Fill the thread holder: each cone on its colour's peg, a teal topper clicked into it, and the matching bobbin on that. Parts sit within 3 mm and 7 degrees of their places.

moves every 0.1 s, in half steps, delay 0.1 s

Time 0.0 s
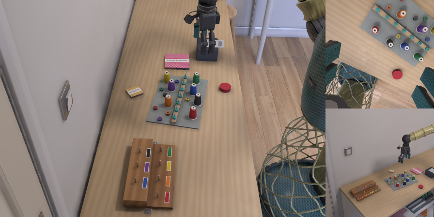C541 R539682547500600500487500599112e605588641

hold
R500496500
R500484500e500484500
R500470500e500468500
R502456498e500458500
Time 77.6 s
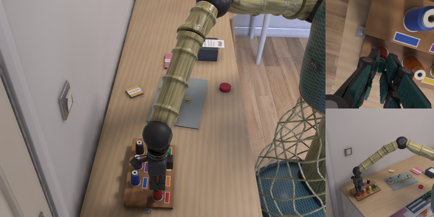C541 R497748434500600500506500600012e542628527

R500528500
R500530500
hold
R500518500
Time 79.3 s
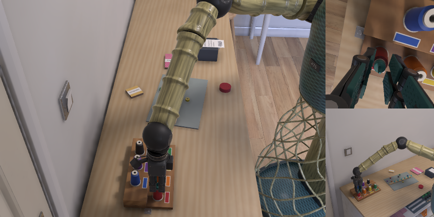C541 R497748434500600500506500600027e543627527

hold
hold
R500476498
R502454504e500472516
R508450535
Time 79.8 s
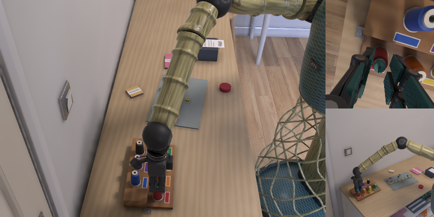C541 R497745434500600500506500600027e543624528

R512464570500500500503
R514480592
R517496602e487450577
R519506603e487458579
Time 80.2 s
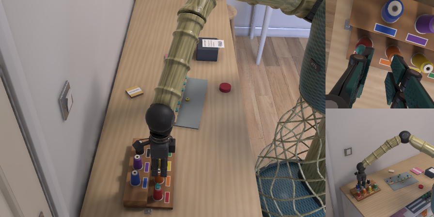C541 R500738449499600500506500600030e541611542

R517510602e492462574
R517510604e494466570
R519510603e496468570
R519510603e498470568
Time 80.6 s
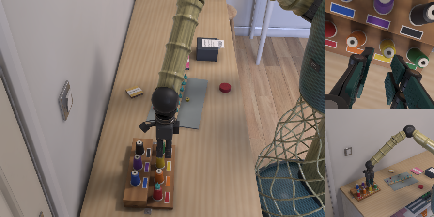C541 R504740471499600500506500600030e540603558

R519510601e501472566
R517510601e501474566
R517510602e503476567
R517512602e505478565
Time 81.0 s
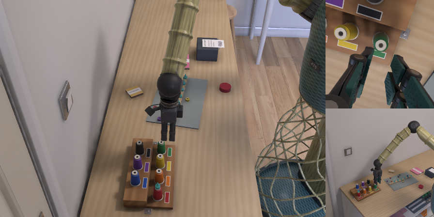C541 R507742493499600500506500600030e540597573

R519512601e507480565
R519510601e507482565
R517510600e509482565
R517512600e509484563
